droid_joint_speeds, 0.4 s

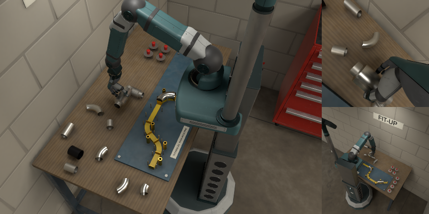R joints 10 60 102 17 -1, 480 -57 937, -59 9 -80, 79 -12 -60, 33, tips 15 12 124, 16 78 126, 7 43 65. Torso joints 880. Base. Camera 14 849 2162, 16 -58 -80, -96 -27 0

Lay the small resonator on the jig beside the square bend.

[0.04, -0.40, 0.68, -0.28, -0.04, 0.80, 0.000, 0.000, 0.000, 0.000, 0.000, 0.000, 0.000, 0.001, -0.004, 0.000, 0.000, 0.000, 0.000]
